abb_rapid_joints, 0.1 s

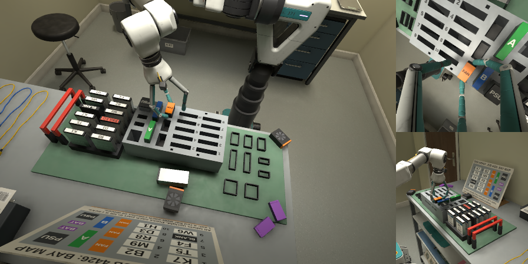R joints 108 93 -96 131 108 -86 129, 394 -361 947, 0 30 -95, 0 -95 -30, 62, tips 0 -37 200, 33 19 200, -33 19 199. Torso joints 311. Base. Camera 870 -250 1538, -56 -1 -83, -16 98 10
MoveAbsJ [107.8,92.7,-95.7,131.1,108.1,-85.6,128.8], vmax, fine, tool0;
g_MoveTo 62.3;
Set_thumb [0.0,-37.1,199.5];
Set_index [32.7,19.2,199.5];
Set_middle [-32.6,18.8,199.5];
Set_torso [311.0];
Set_base [0.0,0.0,0.0];

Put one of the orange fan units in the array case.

MoveAbsJ [108.9,92.4,-94.1,130.7,109.8,-87.5,129.5], vmax, fine, tool0;
g_MoveTo 62.5;
Set_thumb [0.0,-37.3,199.6];
Set_index [32.1,19.1,199.5];
Set_middle [-32.5,18.6,199.6];
Set_base [0.0,-0.1,0.0];
